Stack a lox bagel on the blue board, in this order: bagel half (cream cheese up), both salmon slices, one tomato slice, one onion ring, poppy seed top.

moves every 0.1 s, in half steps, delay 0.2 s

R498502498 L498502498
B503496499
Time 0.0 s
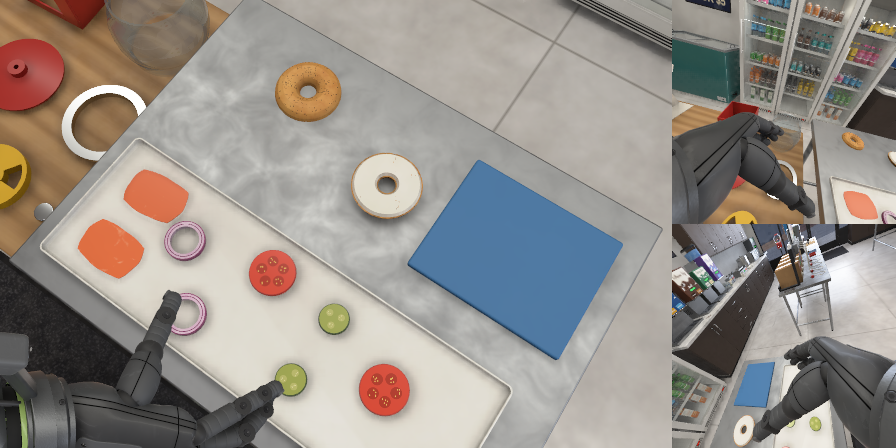C569 R477624272544551574572530437081t513490603i518589604m503590605r489590602l476588586e426589182 L365667371576563482485490402081t513510603i518411604m503411605r489410602l476412586e258662336

B510487498
L502502500 B519474496
B527462494
B532454492
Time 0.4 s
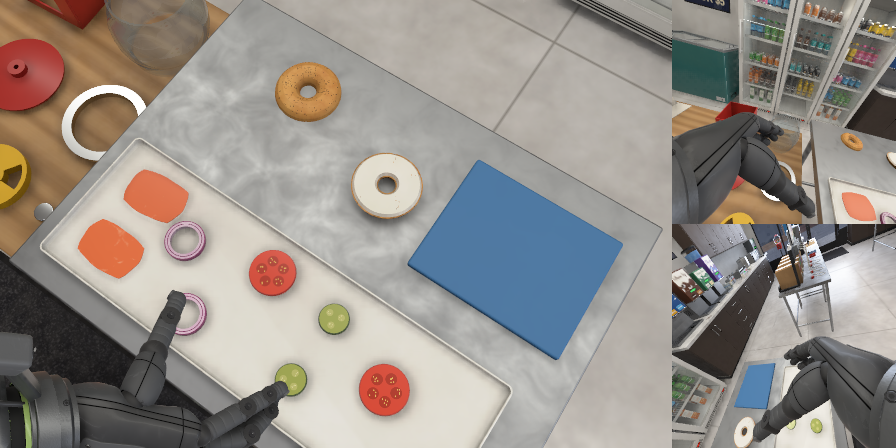C569 R480623272544550574572530437081t513490603i518589604m503590605r489590602l476588586e429589183 L368666371576562482484490402081t513510603i518411604m503411605r489410602l476412586e261662336

B535451492
B534453492
B530459493
B522469495
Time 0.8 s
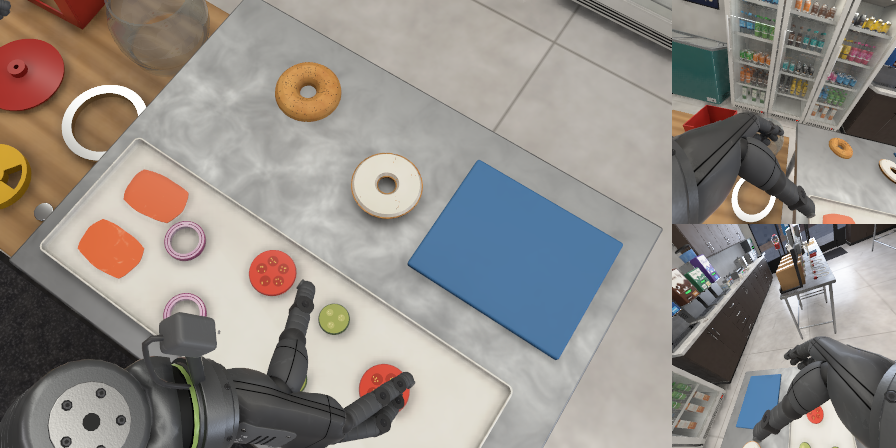C569 R505624274545551573570530435081t513490603i518589604m503590605r489590602l476588586e448589185 L395667376575563480482490402081t513510603i518411604m503411605r489410602l476412586e284662342

R492498497 B513482497
hold
hold
hold
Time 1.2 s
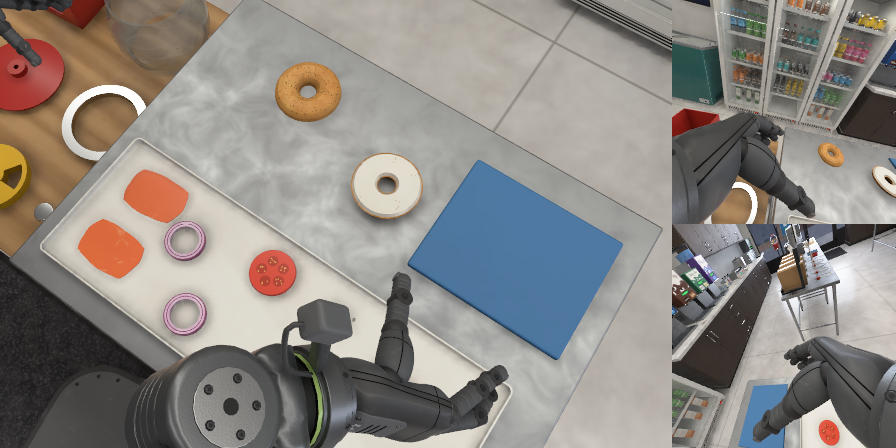C569 R520624275546551573569530435081t513490603i518589604m503590605r489590602l476588586e463589187 L411667378575563479481490402081t513510603i518411604m503411605r489410602l476412586e301662347

hold
hold
hold
hold
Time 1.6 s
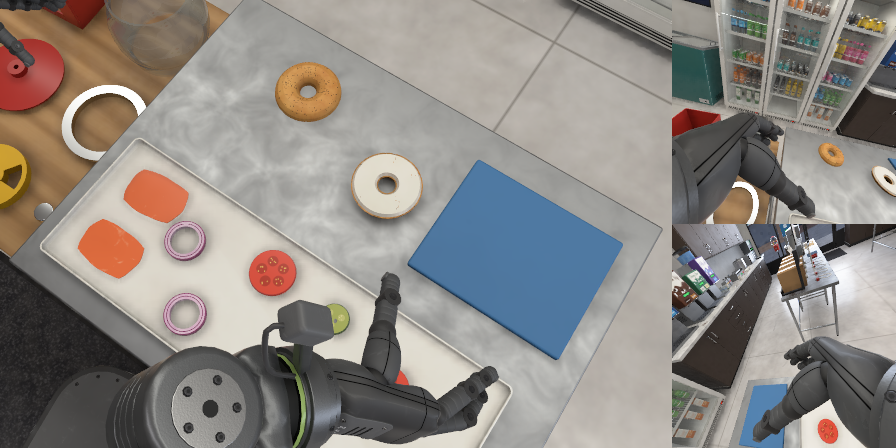C569 R518624275547551572569530435081t513490603i518589604m503590605r489590602l476588586e464589187 L409667378575563479481490402081t513510603i518411604m503411605r489410602l476412586e302662347

hold
hold
Ri499500500m500490501r500495501l500499500
Ri497500500m500463490r500472498l501485506
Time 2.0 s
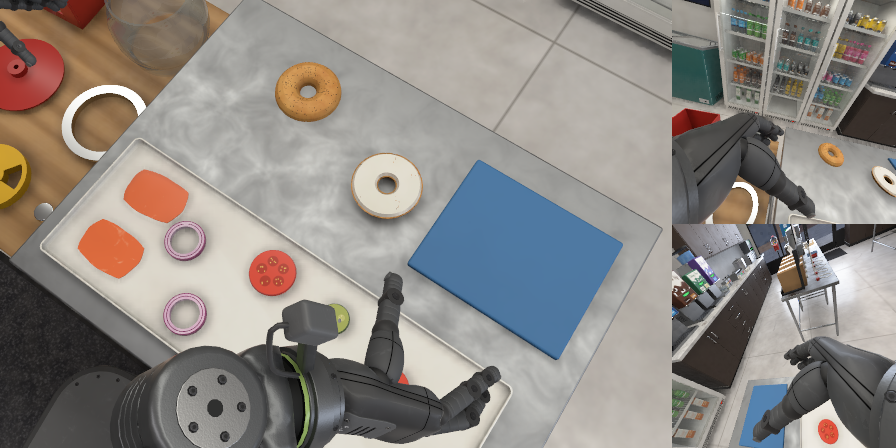C569 R518624275547551573569530435081t513490603i518589604m503590605r489590602l476588586e464589187 L409667378575563479481490402081t513510603i518411604m503411605r489410602l476412586e302662347

Ri496500500m501451469r501448478l504459500
Ri496500500m502463462r502454460l506448479
Rm501484471r501475459l504464462
Rr501494475l501486466
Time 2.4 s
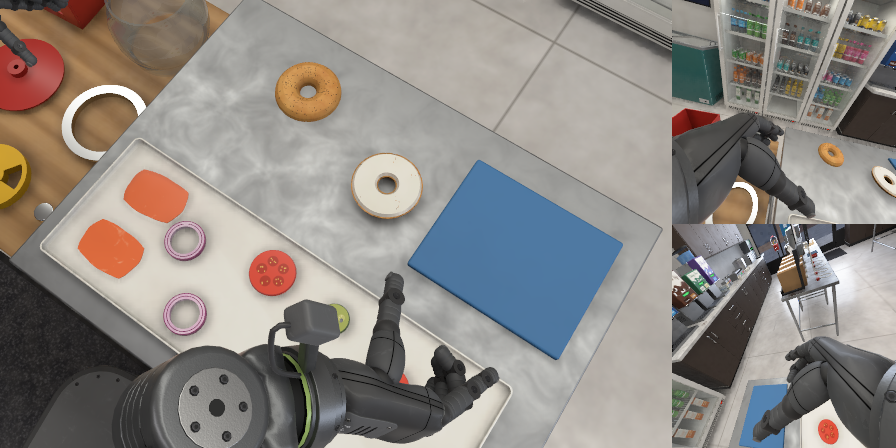C569 R518624275547551573569530435065t513490603i514589604m504545586r491547591l479557590e464589187 L409667378575563479481490402081t513510603i518411604m503411605r489410602l476412586e302662347

Rm500498494r500499493l500500482
Rm500499496r500500498l500500494
R498504500502500502500r500500498
R495510512509498509500l501500499
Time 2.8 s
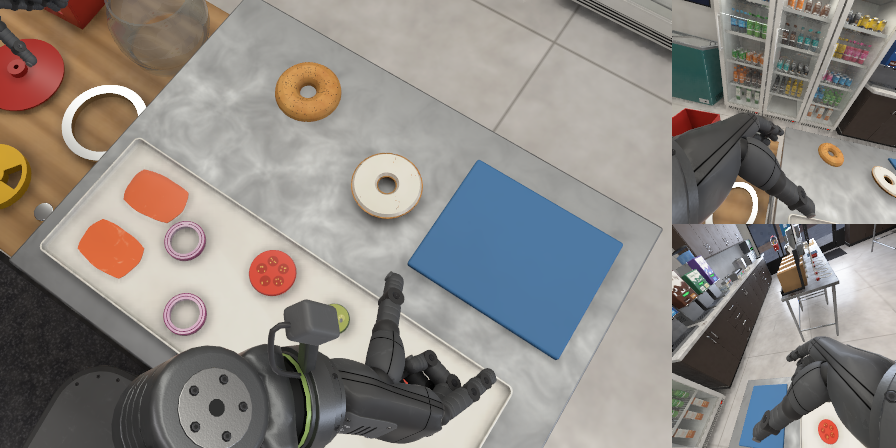C569 R518624275547551572569530435061t513489603i513589604m505536564r491533558l482533551e464589187 L409667378575563479481490402081t513510603i518411604m503411605r489410602l476412586e302662347

R489524535528498525500e520512504
R480540566552496547500e539524510
R466552601577498574500e559538518
R449554632600502604500e578558524
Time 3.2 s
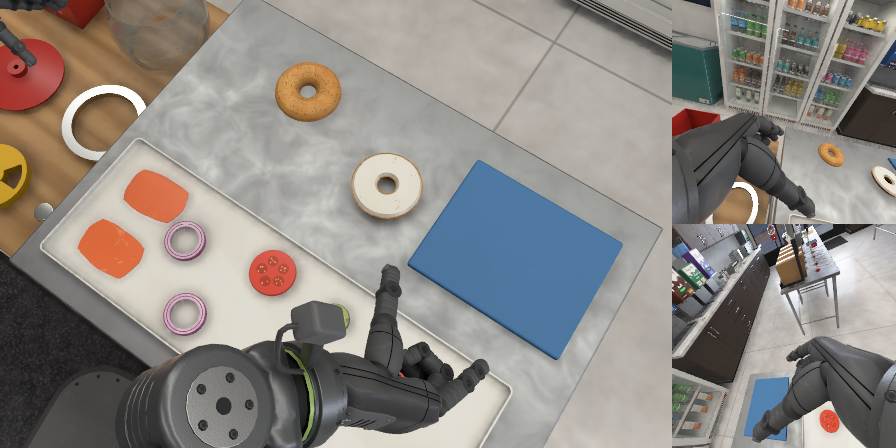C569 R517625278543548576568539438061t513489603i513589604m505536562r491533556l482533550e465590187 L409667378575563479481490402081t513510603i518411604m503411605r489410602l476412586e302662347

R435542654621510636500e593578533
R430520668636522670500e602600542
R437492673643534705500e605618554
R464468665642546735500e604640566
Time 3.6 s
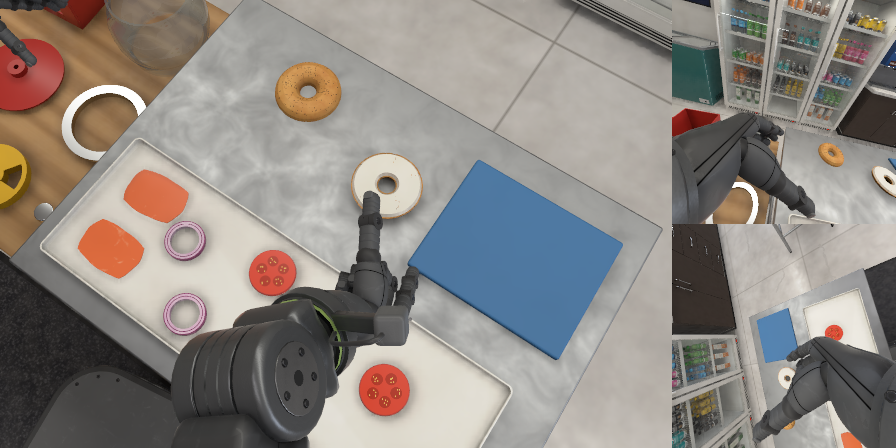C569 R509632299525520595529592473061t513489603i513589604m505536562r491533556l482533550e476597191 L409667378575563479481490402081t513510603i518411604m503411605r489410602l476412586e302662347

R506456649635554762500
R556468626628558782500
R604508605618562795500
R637566584608564796500
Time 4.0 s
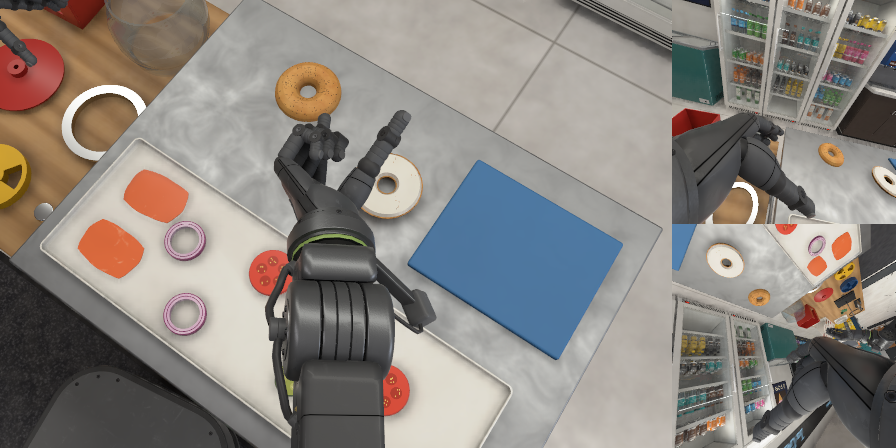C569 R504626324547491588426550545061t513489603i513589604m505536562r491533556l482533550e492615200 L409667378575563479481490402081t513510603i518411604m503411605r489410602l476412586e302662347

R644636566597568789500
R628700549586576774500
R591750533570582750500e481662597
R544774520551584722500e469644589
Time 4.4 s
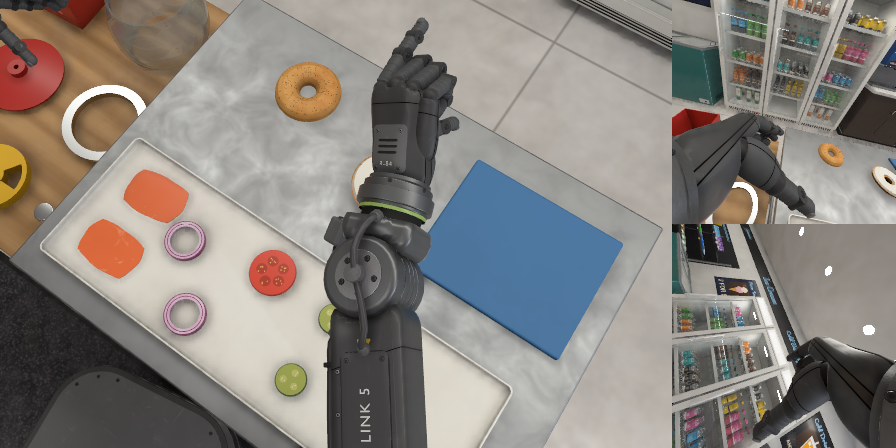C569 R525637337556536574482418554061t513489603i513589604m505536562r491533556l482533550e500642215 L409667378575563479481490402081t513510603i518411604m503411605r489410602l476412586e302662347

R499770510534580690500e462620579
R466740503519572657500e461598569
R448696497508560621500e465574555
R450642495500544584500e474550542
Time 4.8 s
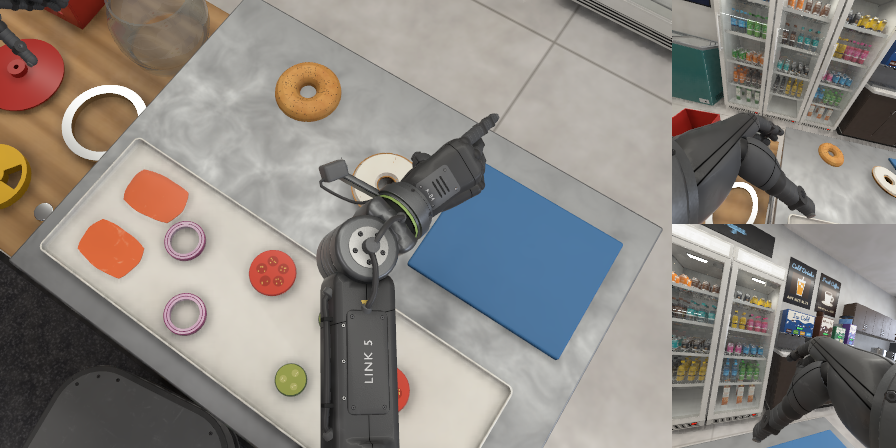C569 R532677341522565573587453515061t513489603i513589604m505536562r491533556l482533550e497665229 L409667378575563479481490402081t513510603i518411604m503411605r489410602l476412586e302662347

R464586495497528550500
R480542496497514526500
hold
hold
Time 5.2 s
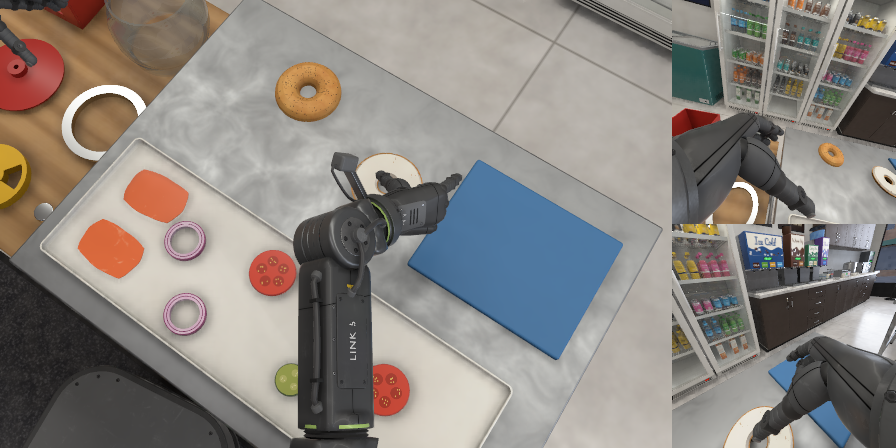C569 R525699341507571570600497493061t513489603i513589604m505536562r491533556l482533550e492675236 L409667378575563479481490402081t513510603i518411604m503411605r489410602l476412586e302662347

hold
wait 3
R498500496
hold
hold
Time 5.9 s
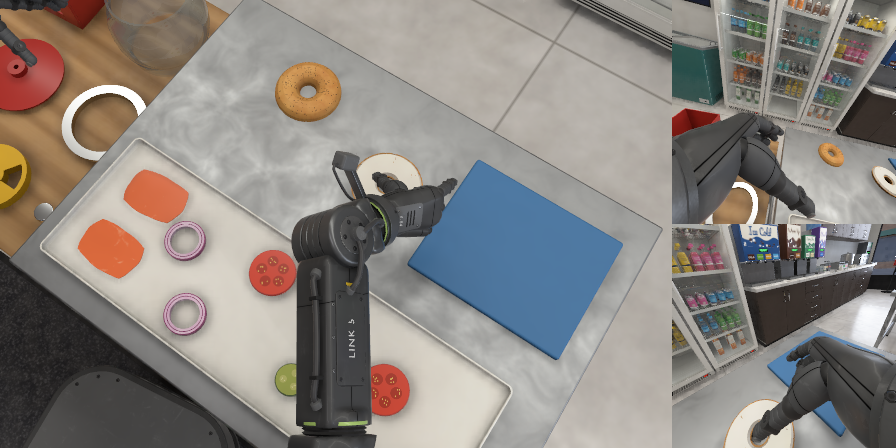C569 R524700341506571570600500491061t513489603i513589604m505536562r491533556l482533550e491676237 L409667378575563479481490402081t513510603i518411604m503411605r489410602l476412586e302662347

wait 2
R500510502t500505501i500490501
R500516504t500511501i500485501
R499524506t500512501i500486501
R497526508t500512500i500494500
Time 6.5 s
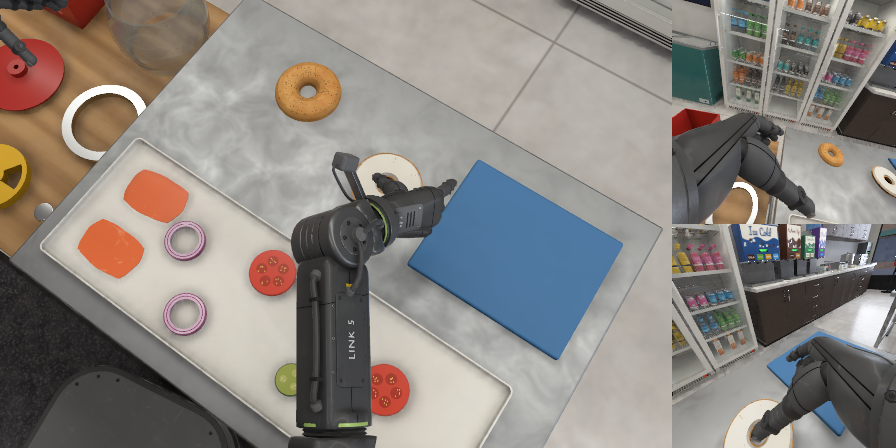C569 R524700340506571570600500491058t513491604i513586605m505536562r491533556l482533550e491676236 L409667378575563479481490402081t513510603i518411604m503411605r489410602l476412586e302662347

R497526508t500502500i500496500r500500499
R497526508t500506501i500491500m501500498r500500498l500500499
R499526508t500501500i500499500m501500500r500500499l500500501
R499532510t500506500i500497500m500501500l500500499
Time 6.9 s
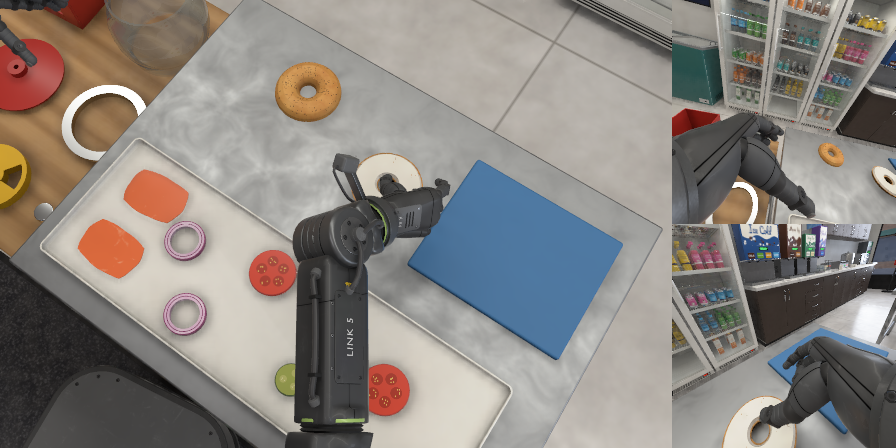C569 R524703342506571570600500491038t513504604i513573605m505536562r491533556l482533550e490678238 L409667378575563479481490402081t513510603i518411604m503411605r489410602l476412586e302662347

R500556518t500501499i500504500r500500501l500500501
R502580524
R501588526t500499500
R500578520e477524530
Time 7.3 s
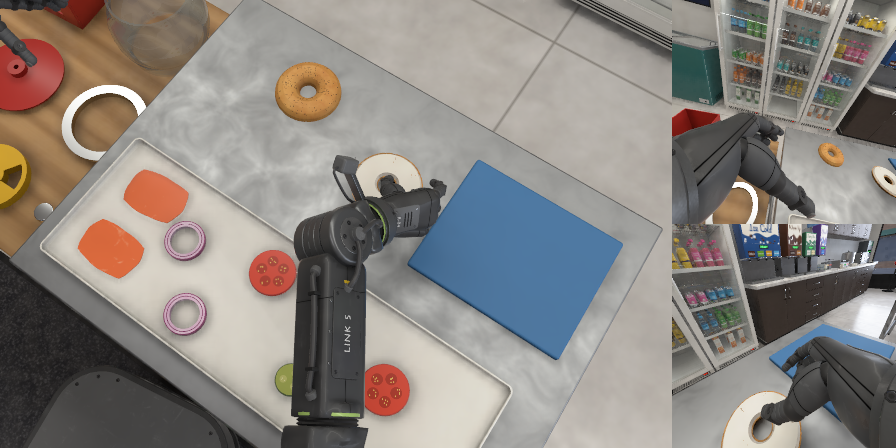C569 R524708343506571570600500491033t513508605i513569605m505537562r492533555l482533550e488680240 L409667378575563479481490402081t513510603i518411604m503411605r489410602l476412586e302662347

R499560512e486514523
R499542506498502498500
R500526502
hold
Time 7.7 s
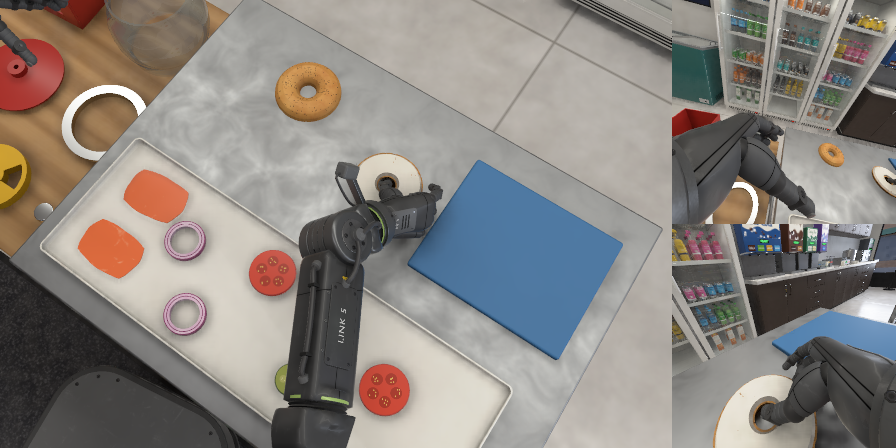C569 R524721347506571570600500492035t513507605i513572605m505537562r492533556l482533550e484685244 L409667378575563479481490402081t513510603i518411604m503411605r489410602l476412586e302662347

hold
Rt499503500i500497500
Rt499508500i500492500
R498504500t499512500i500488500
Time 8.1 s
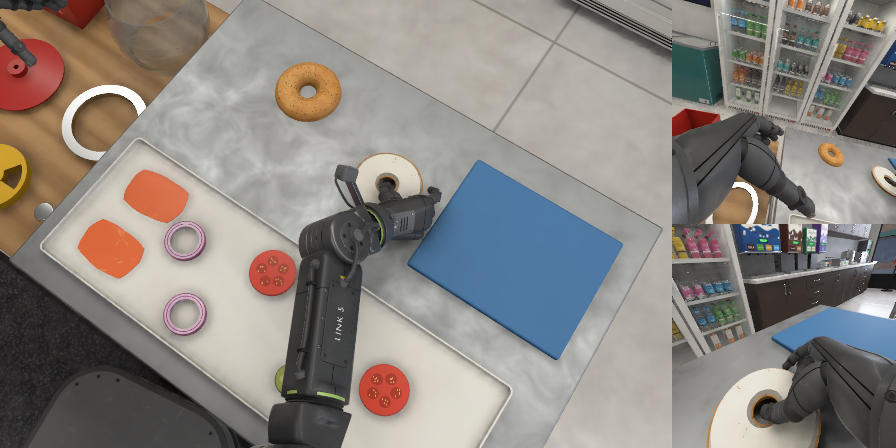C569 R525723347507572570600500491035t514507605i513572605m505537562r492533556l482533550e484686245 L409667378575563479481490402081t513510603i518411604m503411605r489410602l476412586e302662347

Rt499511500i500488500
Rt499510500i500488500
Rt499510500i500494500
Rt499504500i500494500
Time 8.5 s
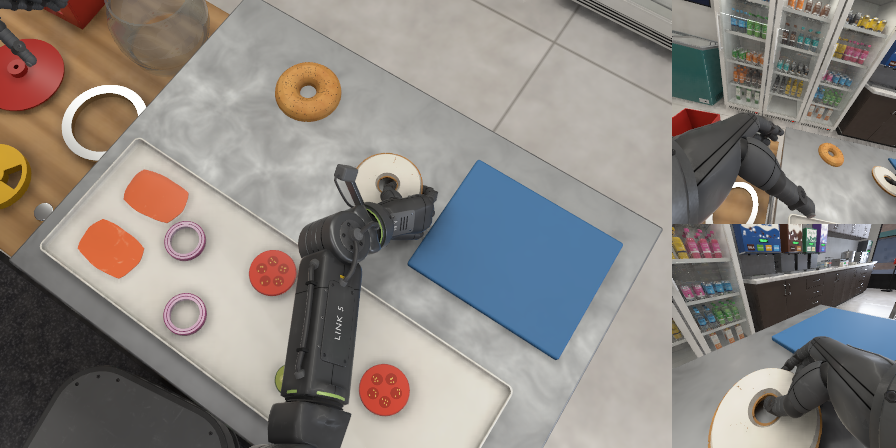C569 R525723348507572569600499491020t514516605i513560606m505537562r492533556l482533550e484686246 L409667378575563479481490402081t513510603i518411604m503411605r489410602l476412586e302662347

Rt499506499
Rt499506498i500493498r500500499l500500499
Rt499510497i501488497m500500498r500500498l501500498
Rm500500497r500500497
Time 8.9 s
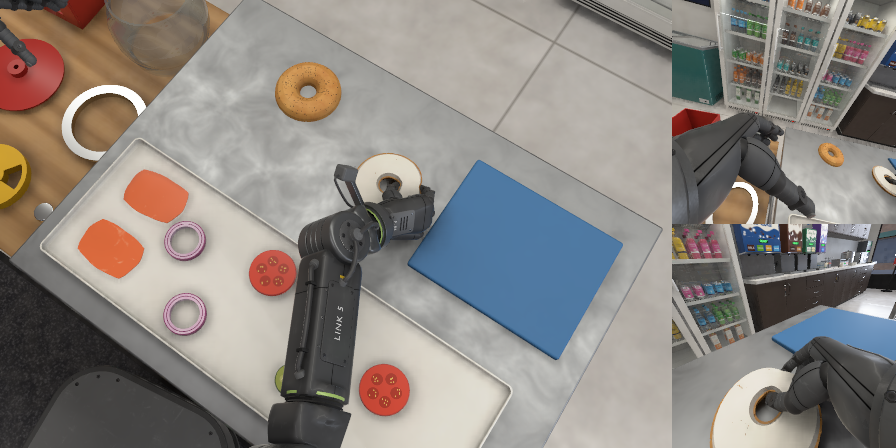C569 R525723348507572570600499491014t514521605i513557606m505537562r492533556l482533550e484686246 L409667378575563479481490402081t513510603i518411604m503411605r489410602l476412586e302662347

Rl501500498
Rt499506499m500500497r500500498l500500498
R500492500r500500498l500500498
R500478500502500502500m500500497r500500498l500500498
R502456500503500510500t499506499r500500498
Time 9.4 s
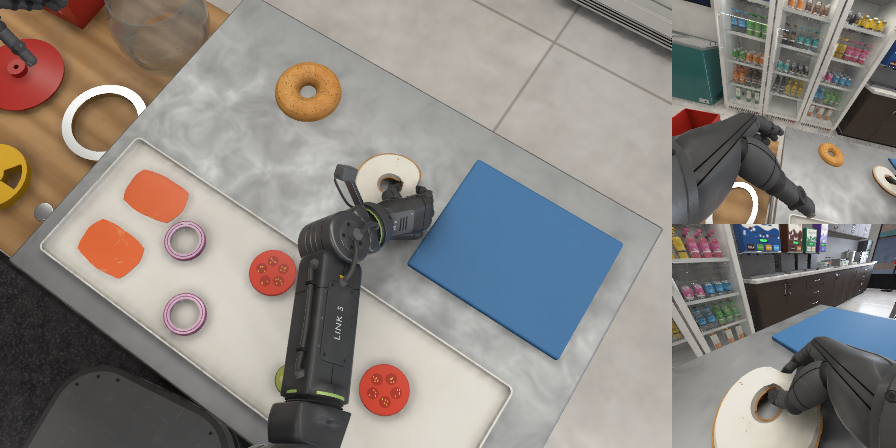C569 R524724348507572569600500491005t514525604i513549604m505537558r492533553l482533548e483686246 L409667378575563479481490402081t513510603i518411604m503411605r489410602l476412586e302662347

R504438496502500520500t500504499i500498499m500500498r500501498l500501498
R511422491503500532500t500503500i500499500r500501499l500501499
R519412488504498539500i500498500m500500501r500501500
R530416479504498541500t500502500i500498500l500500501
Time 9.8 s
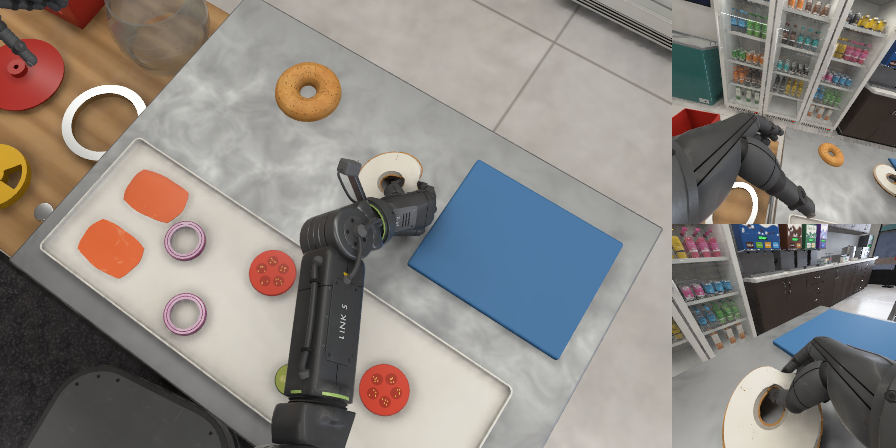C569 R525719348504571570599504490004t513527604i513549604m505537556r492534550l482533545e485684245 L409667378575563479481490402081t513510603i518411604m503411605r489410602l476412586e302662347

R539428474505498537500m500500502r500500501e538446484
R532450477503498526500m500500502r500500502l500500502
Ri500498500m500499502
Rt501502500i500499500m500499502r500500502
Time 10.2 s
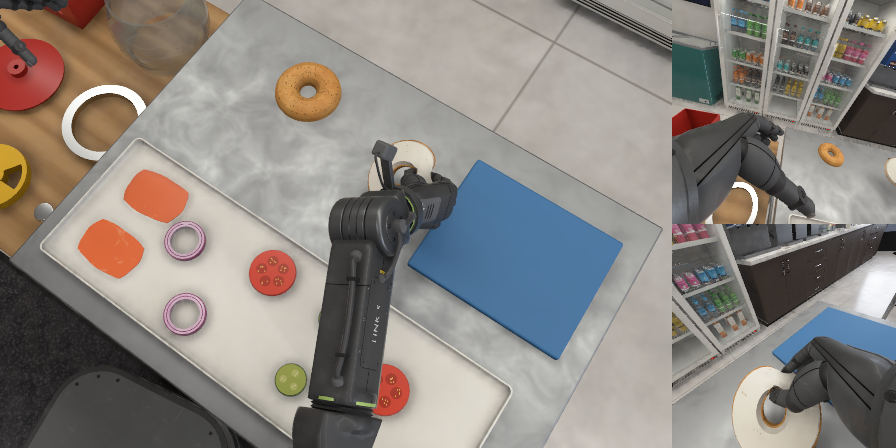C569 R528706345490569571597524491005t512526604i513550605m505537557r492534550l482534546e490677243 L409667378575563479481490402081t513510603i518411604m503411605r489410602l476412586e302662347

R502498496500500502500m500500502l501499501
Rl501499501
Rr500500501
Rm500500501l500500501
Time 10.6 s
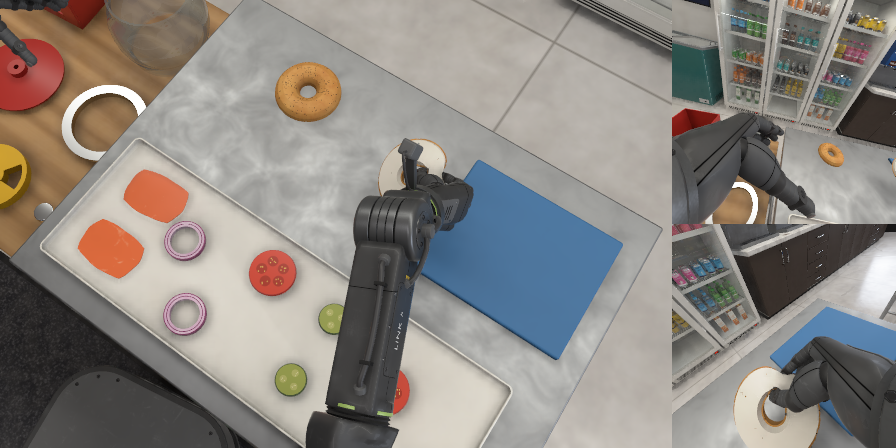C569 R531702344485568572595530492005t512525605i513550605m505536559r492534553l482534547e492674242 L409667378575563479481490402081t513510603i518411604m503411605r489410602l476412586e302662347

Rr500500501
R502500496i500498500m500500501
R526502478502504504500
R554504459501508508500
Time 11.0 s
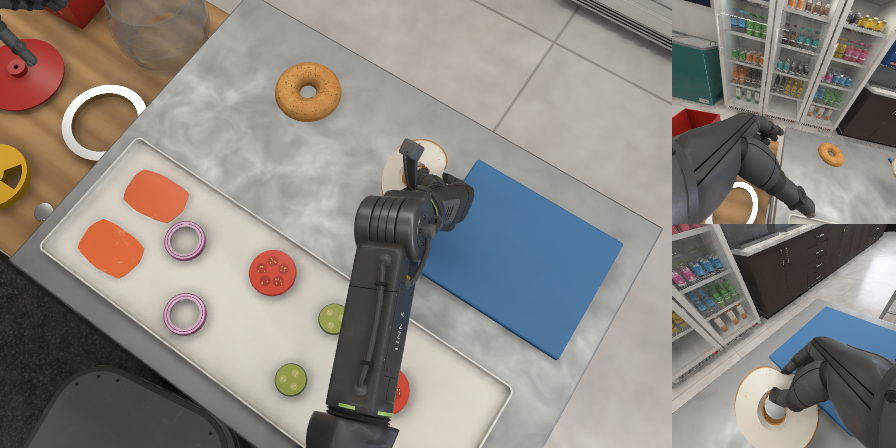C569 R531703344485568572595530492006t512526605i513550605m505537560r492534554l482533548e492674242 L409667378575563479481490402081t513510603i518411604m503411605r489410602l476412586e302662347

R587506436503514512500t501503499i501497499
R608508422505516515500
R621510413504518517500
R623514411506520517500
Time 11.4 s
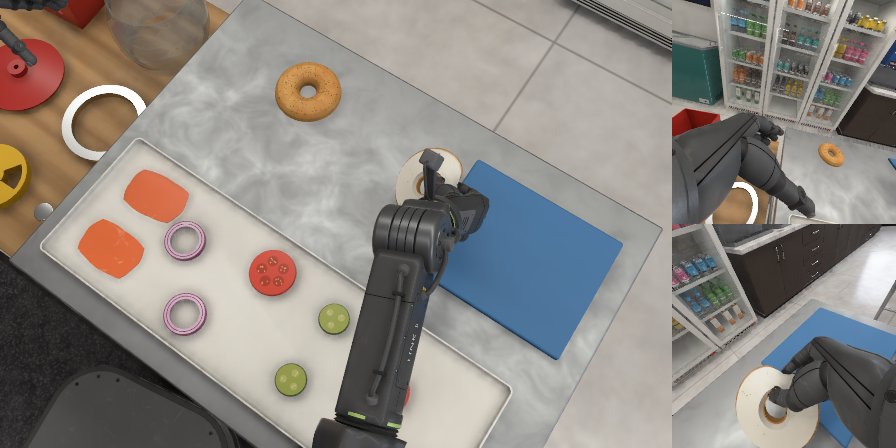C569 R537703339485567573594534489005t512526605i513550606m505537561r492534554l482533549e493673239 L409667378575563479481490402081t513510603i518411604m503411605r489410602l476412586e302662347

R617524415504520517500i500498500
R604534424505518515500
R574544445503514510500
R543552466502508504500
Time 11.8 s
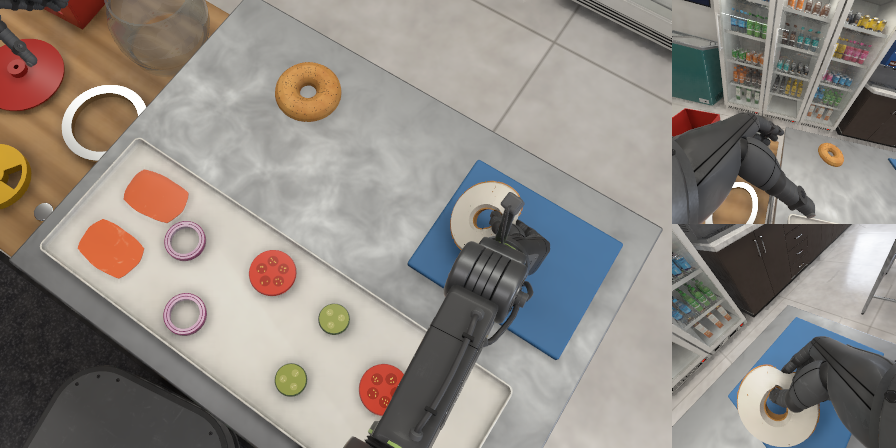C569 R556705326486563576589542481005t512526604i514550606m505537561r492534554l482533549e495669237 L409667378575563479481490402081t513510603i518411604m503411605r489410602l476412586e302662347

R522550484497504490500
R511544491492502475500e496510496
R504538496488502461500
R500532498486500454500
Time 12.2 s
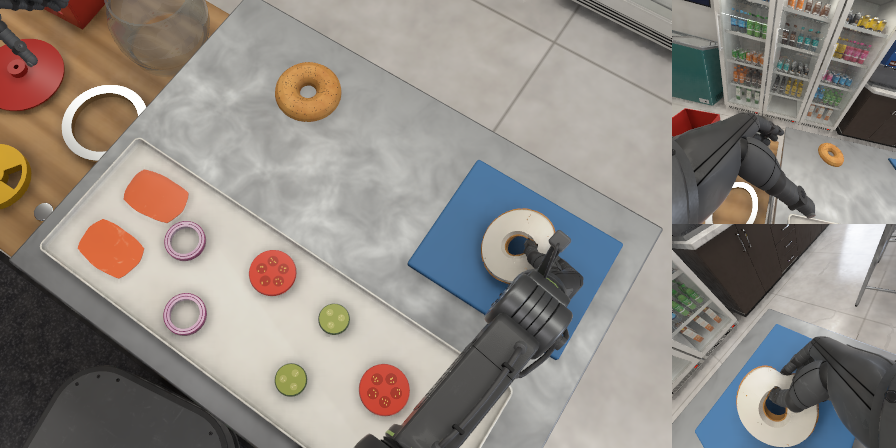C569 R566712319488562578586546477004t512526604i514550606m505537561r492534554l482533549e495670240 L409667378575563479481490402081t513510603i518411604m503411605r489410602l476412586e302662347

R496530500487500450500
R494528501488500453500t500502500
R494520501491500465500t500498500i500503500m500500501r500500501l500500501
Rt499490500i499511500
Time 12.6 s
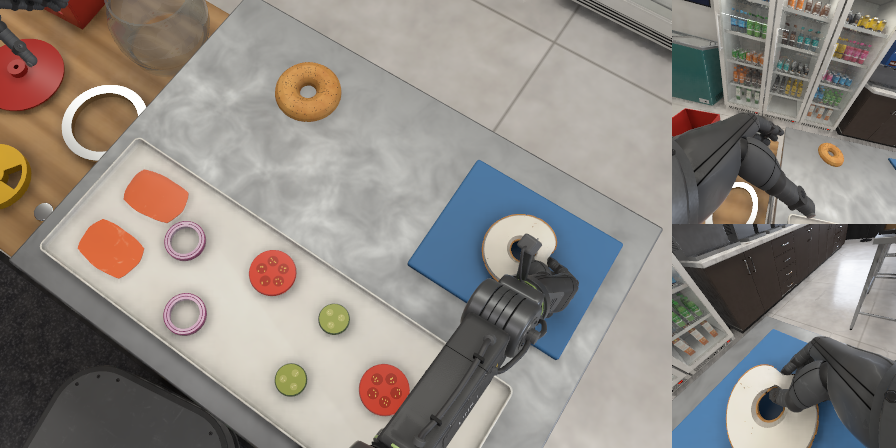C569 R567717319502568573593525474004t513527604i513550606m505537561r492534554l482533549e493673238 L409667378575563479481490402081t513510603i518411604m503411605r489410602l476412586e302662347

R498504500499500490500t499485500i499516499m500500501
Rt499486500i499515499m500500501r500500501
Rt500489499
Rt500493499i500506500
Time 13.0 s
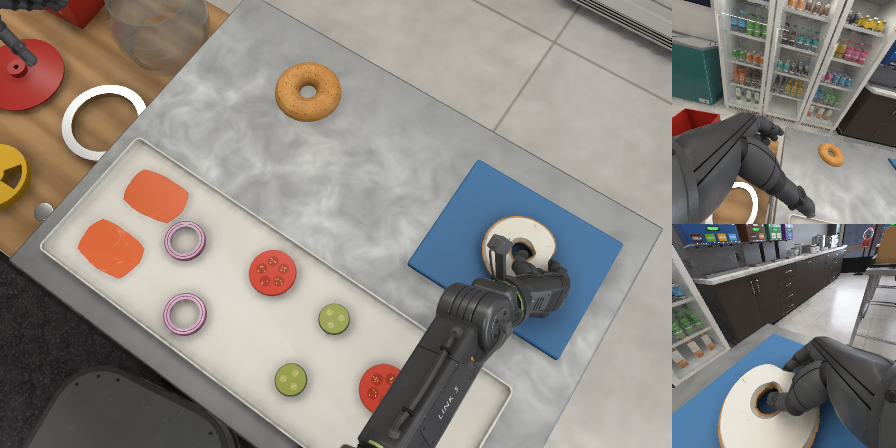C569 R567720319513570570596510473017t512519605i513559606m505537562r492534555l482533550e492676237 L409667378575563479481490402081t513510603i518411604m503411605r489410602l476412586e302662347

hold
Rt500497500i500503500
Rt500499500
Rr499499501
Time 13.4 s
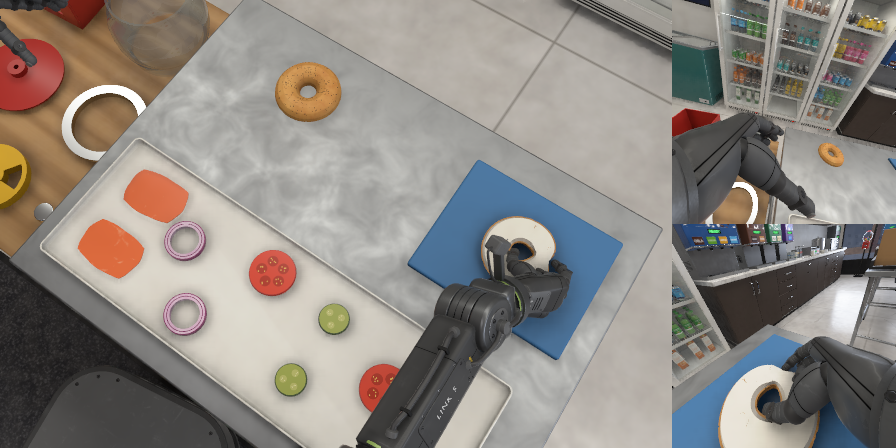C569 R567720319513570571596509474032t513508604i513568605m505537562r492534555l482533550e492676237 L409667378575563479481490402081t513510603i518411604m503411605r489410602l476412586e302662347

Rt500501500
Rt500501501
Rt500501501
Rt500501500
R498500498t500501500
R497484492t500501500i500501500m500499501r500501500
R492464483500498500500t500497500i500505500m500499500
R468444479498488498500t500495500r501501500
R436432480498478498500t500496500i500502500m500500499
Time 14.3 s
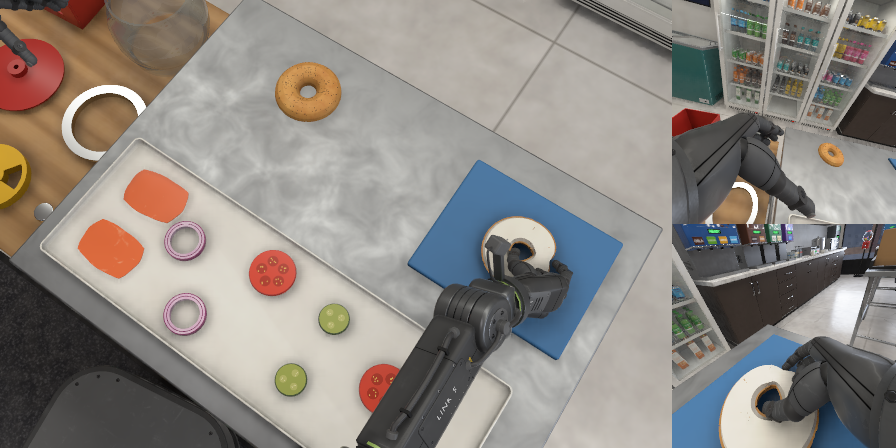C569 R567719319513570571596509474030t513510605i513569605m505536563r491534556l482533550e492676236 L409667378575563479481490402081t513510603i518411604m503411605r489410602l476412586e302662347

R400442490496468496500m500501500e517442409
R375458504496462498500e514444421
R360478517496460498500e508452436
R353492524496458498500
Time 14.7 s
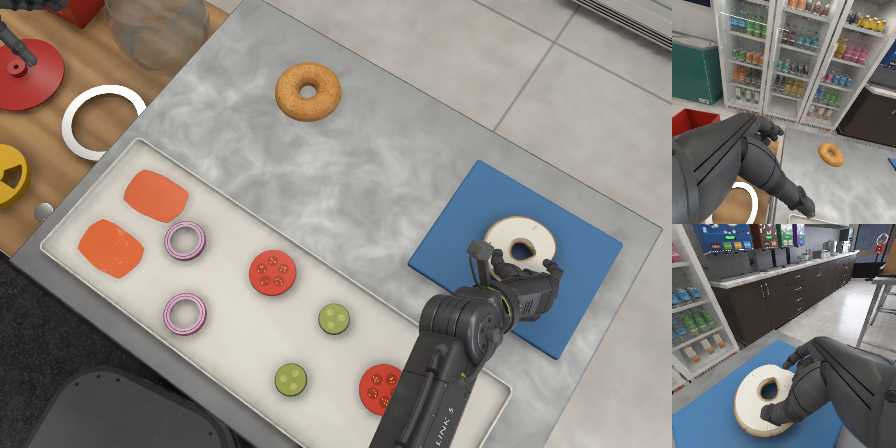C569 R558709316507570571598506483036t513506605i513572605m505536562r492534556l482533550e494670225 L409667378575563479481490402081t513510603i518411604m503411605r489410602l476412586e302662347

R351500528496458498500t500501500
R352504530496458498500
R352506530498458498500
R352508532498458496500
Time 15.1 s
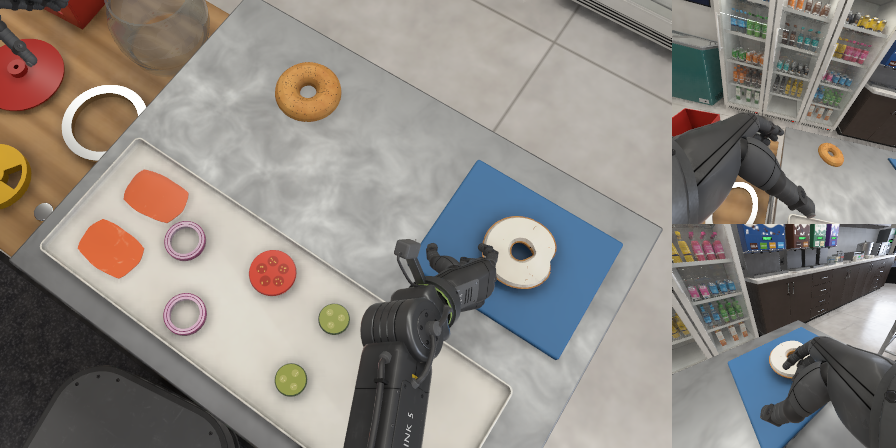C569 R535708320494572569600504504036t513506605i513572605m505537563r492534556l482533550e494665217 L409667378575563479481490402081t513510603i518411604m503411605r489410602l476412586e302662347

R352508532496458496500e498504500
R352508532496458496500
R354506532496458498500
R354506532498456498500
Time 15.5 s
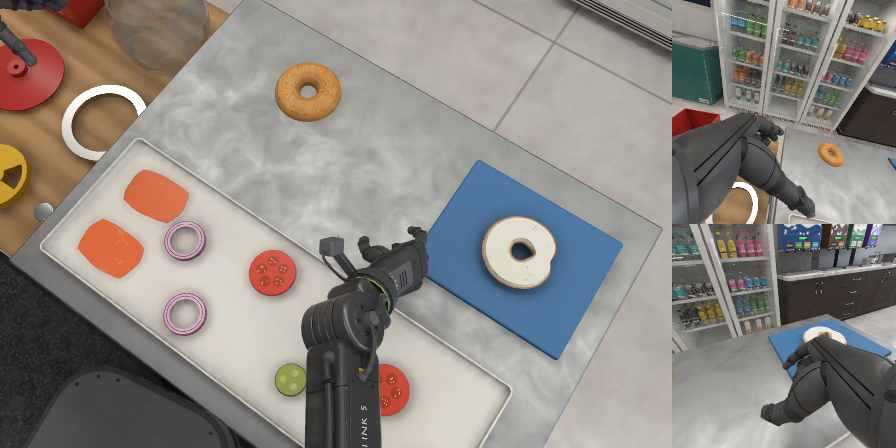C569 R513709324481574565597502525035t513507605i513572605m505537563r492534556l482533550e493666215 L409667378575563479481490402081t513510603i518411604m503411605r489410602l476412586e302662347

R354506532496458498500
R354508532496458496500
R352508534496458496500
R352508534498458496500e487540547
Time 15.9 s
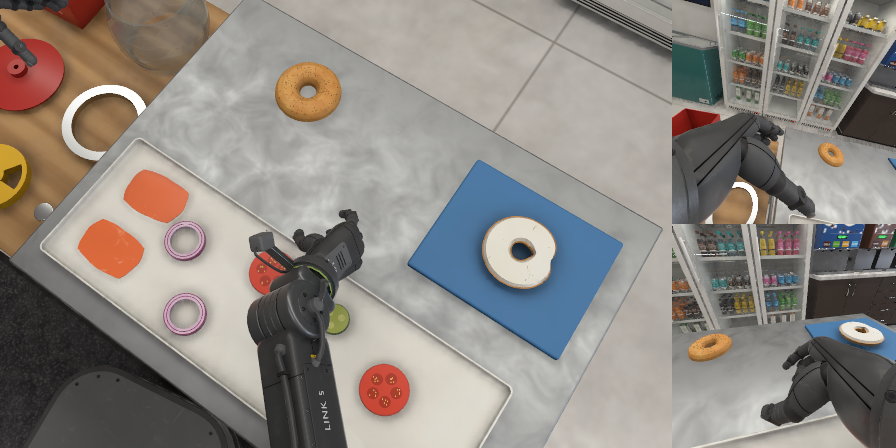C569 R490710329469575558589501545035t513507605i513572605m505537563r492534556l482533550e492670218 L409667378575563479481490402081t513510603i518411604m503411605r489410602l476412586e302662347

R352506532498458496500
R354506532496458496500
R356506532496460496500
R360506533496460498500
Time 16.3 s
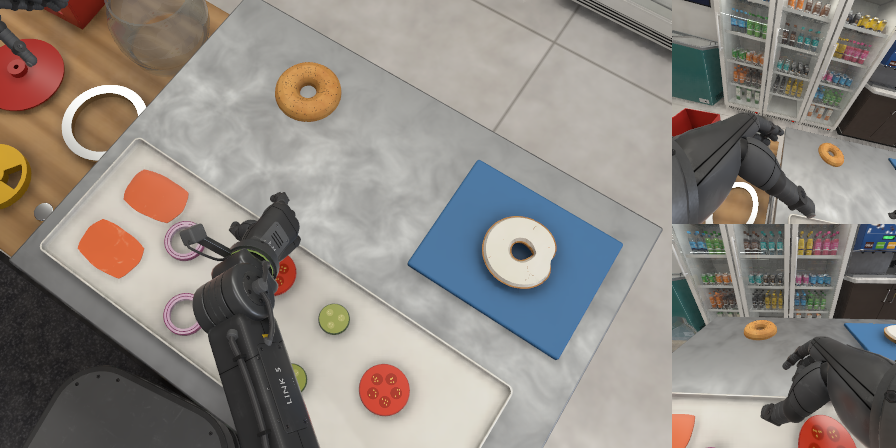C569 R467711334460577549577500564035t513507605i513572605m505537563r492534556l482533550e489677224 L409667378575563479481490402081t513510603i518411604m503411605r489410602l476412586e302662347

R375504528498464498500
R395504522498470498500
R430502513
R461502506
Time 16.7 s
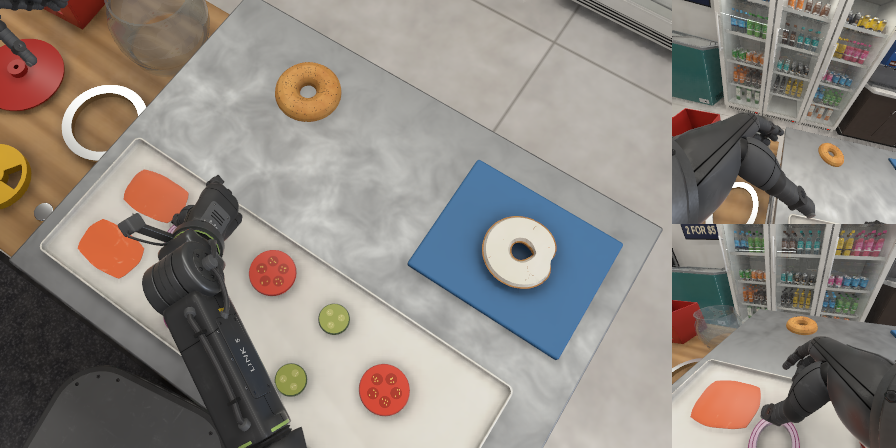C569 R446712339452579538563500578035t513507605i513572605m505537563r492534556l482533550e485685234 L409667378575563479481490402081t513510603i518411604m503411605r489410602l476412586e302662347

R486502501500496500500
R494502499
hold
hold
